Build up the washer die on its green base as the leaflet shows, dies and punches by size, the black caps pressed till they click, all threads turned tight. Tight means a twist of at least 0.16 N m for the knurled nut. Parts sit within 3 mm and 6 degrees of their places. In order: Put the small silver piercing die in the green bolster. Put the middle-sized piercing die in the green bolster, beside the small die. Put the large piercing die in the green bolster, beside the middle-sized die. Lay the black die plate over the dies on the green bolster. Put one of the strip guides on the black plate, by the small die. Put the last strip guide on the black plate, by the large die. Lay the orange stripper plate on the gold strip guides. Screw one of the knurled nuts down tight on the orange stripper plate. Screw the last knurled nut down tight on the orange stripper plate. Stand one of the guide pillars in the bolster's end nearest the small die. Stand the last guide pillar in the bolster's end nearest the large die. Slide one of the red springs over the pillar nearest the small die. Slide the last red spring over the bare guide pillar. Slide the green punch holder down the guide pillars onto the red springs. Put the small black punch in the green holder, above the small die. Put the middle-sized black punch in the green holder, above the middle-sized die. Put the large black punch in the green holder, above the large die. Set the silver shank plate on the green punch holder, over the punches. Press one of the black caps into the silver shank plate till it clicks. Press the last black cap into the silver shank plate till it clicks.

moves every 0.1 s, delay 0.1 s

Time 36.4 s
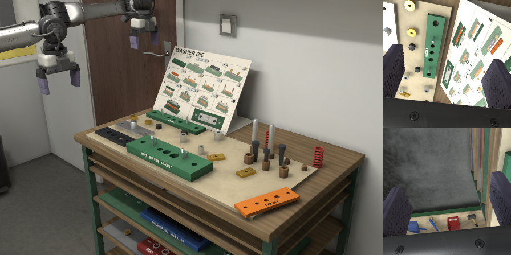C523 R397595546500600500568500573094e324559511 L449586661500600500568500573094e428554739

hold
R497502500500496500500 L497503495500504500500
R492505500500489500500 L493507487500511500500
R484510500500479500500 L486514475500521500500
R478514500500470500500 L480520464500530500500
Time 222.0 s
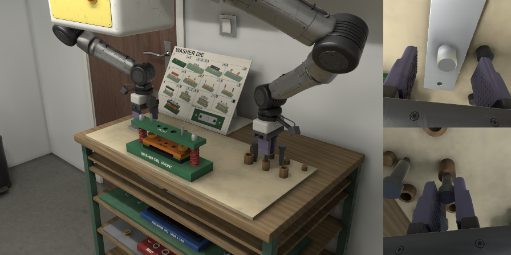C523 R556641528500600500431500427019e579545468 L453645603500600500570500571066e385561628

hold
R500488500
R500474500
R501457500
R499448500
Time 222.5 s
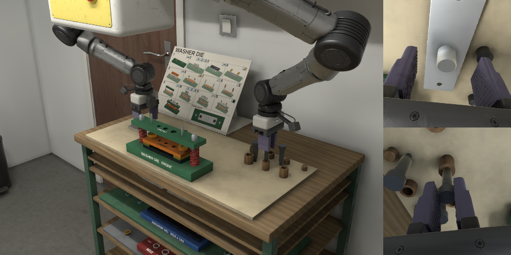C523 R556634528500600500431500427019e581541464 L454645603500600500570500571066e385562628

R490447503
R478455506e506485501
R461471510e503499516
R447486514
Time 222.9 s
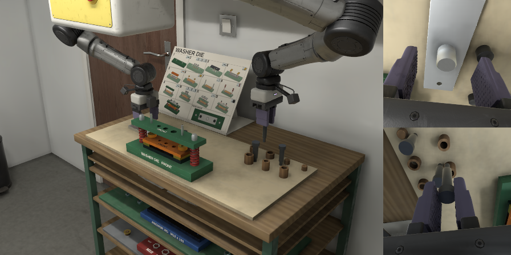C523 R550614530500600500431500428019e583535464 L454645603500600500570500571066e385561628

R440494515
R440494515
R441493515
R441493516
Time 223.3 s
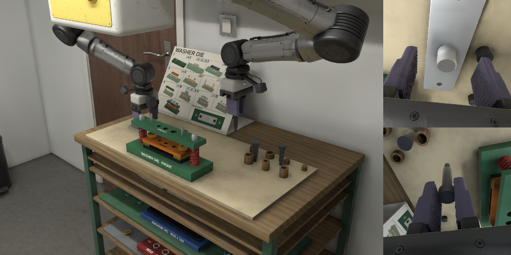C523 R525610536500600500431500427019e579546481 L454645603500600500570500571066e385561628

R441494516
R441494515e473528551
R441495514e468527551
R441496515
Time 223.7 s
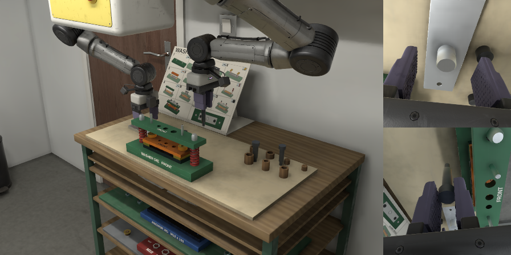C523 R501608542500600500431500427019e568559502 L454645603500600500570500571066e385561628

R441499515
R443502515
R456506511
R471508507
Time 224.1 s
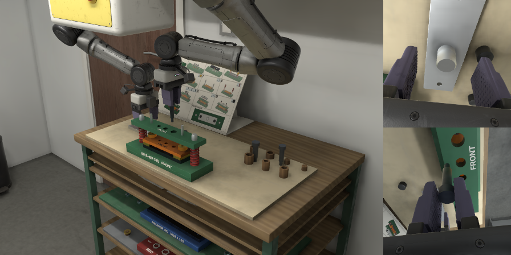C523 R476608548500600500431500427019e550569518 L453645603500600500570500571066e385561628

R487506503
hold
hold
hold
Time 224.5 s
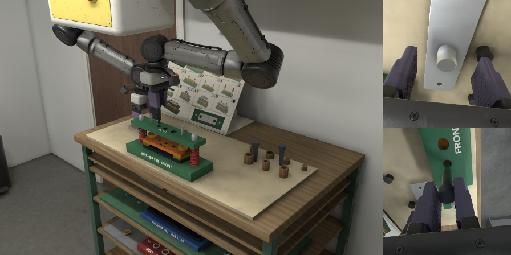C523 R471610549500600500431500427019e547571519 L454645603500600500570500571066e385561628

R500502500
R499505500
R499508500
R500510500
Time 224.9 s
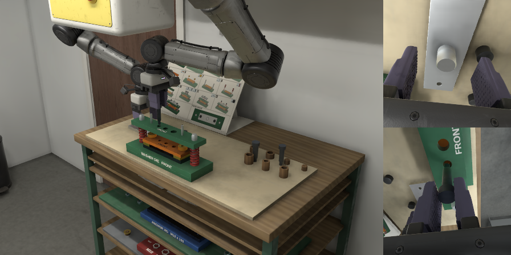C523 R471611549500600500431500427019e547571519 L454645603500600500570500571066e385561628

R500512500
R500514500
R500518500
R500522499
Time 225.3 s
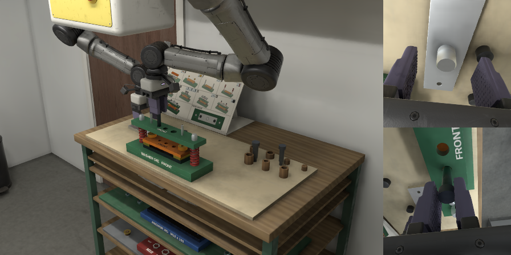C523 R471617549500600500431500427019e546572517 L454645603500600500570500571066e385561628

R500522500
R500519500
R501513500
R501508499500500500515
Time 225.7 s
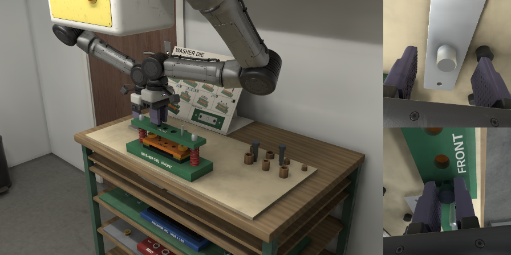C523 R471625549500600500431500427019e545574515 L454645603500600500570500571066e385561628

R501504499
hold
hold
hold
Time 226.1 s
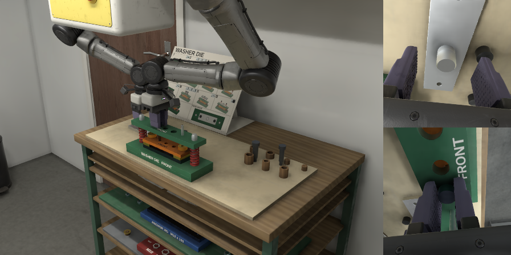C523 R471627549500600500431500427019e545575515 L453645603500600500570500571066e385561628

hold
hold
hold
R500487501501500500515
